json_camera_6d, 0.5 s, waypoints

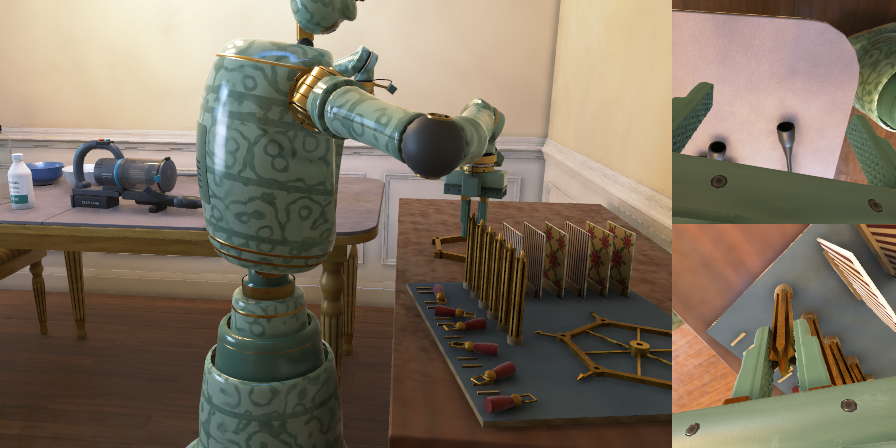R 266 14 1184, 0 97 25, 90 11 -42, 17. L 80 -269 1814, 0 97 25, -28 24 -93, 110. Base. Camera 435, 1 -97 -25
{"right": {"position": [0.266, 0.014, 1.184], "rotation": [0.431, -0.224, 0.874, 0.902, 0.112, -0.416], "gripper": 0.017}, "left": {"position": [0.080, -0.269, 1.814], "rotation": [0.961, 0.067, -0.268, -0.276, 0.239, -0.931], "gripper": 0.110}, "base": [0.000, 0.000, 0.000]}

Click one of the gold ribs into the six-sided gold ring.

{"right": {"position": [0.280, -0.032, 1.230], "rotation": [0.453, -0.224, 0.863, 0.891, 0.117, -0.438], "gripper": 0.000}, "left": {"position": [0.080, -0.268, 1.814], "rotation": [0.961, 0.067, -0.268, -0.276, 0.239, -0.931], "gripper": 0.110}, "base": [0.000, 0.000, 0.000]}
